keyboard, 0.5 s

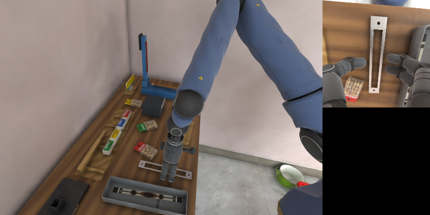R 80 654 407, -1 100 0, -21 0 -98, 46, tips 0 -35 158, 15 34 160, -15 33 160. Base. Camera 679, 4 62 78, 100 -7 0

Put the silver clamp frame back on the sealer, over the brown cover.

> a1 f15
